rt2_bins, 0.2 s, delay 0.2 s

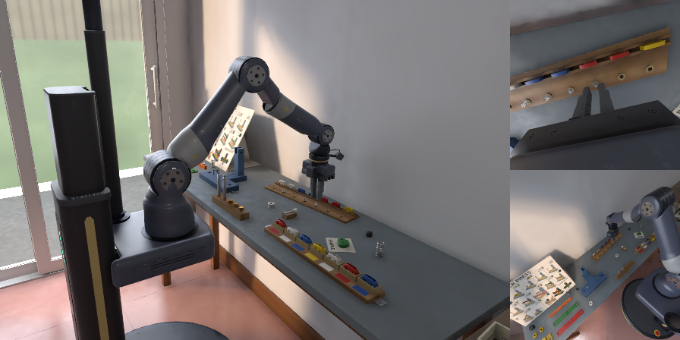R 582 -51 48, 0 0 -100, 13 -99 0, 16. Base. Camera -295 -988 570, 52 79 -32, 84 -55 2

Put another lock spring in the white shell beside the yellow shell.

0 128 128 123 128 128 128 217 128 128 128
